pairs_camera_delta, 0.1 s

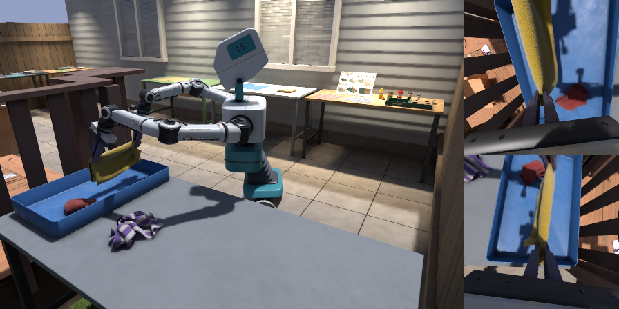R -508 -56 1630, -29 93 22, -81 -36 47, 11. L -641 19 1439, -46 78 43, 72 61 -32, 10. Base. Camera 739, -1 -93 -37

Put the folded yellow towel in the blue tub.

R: position x=+38 y=+12 z=-22 rotation rx=+0.8 ry=+1.3 rz=-3.3 grip=-6 | L: position x=+39 y=+13 z=-22 rotation rx=-1.8 ry=+2.6 rz=-6.6 grip=-4 | base forward=+0 left=+0 turn_left=+0.0
